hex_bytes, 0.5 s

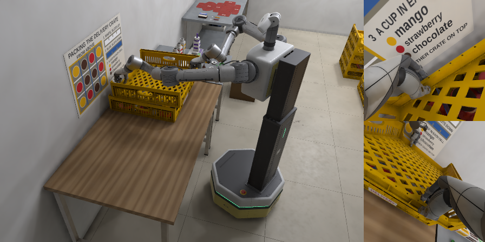R 115 1100 1896, -7 100 2, -96 -7 29, 6, tips 16 35 134, 25 57 136, 5 58 135, -11 46 60. L -394 1125 1788, -6 100 2, 96 6 -29, 10, tips 16 -36 134, 25 -62 136, 7 -61 136, -11 -43 71. Base. Camera 2032, 2 63 78, 100 -2 0

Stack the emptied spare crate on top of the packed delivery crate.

800800800800800800FFF800800800800800800800800800800800800800800800800800800FFF8216A776B7D78937B77F08B87B08007FD7C6800800800
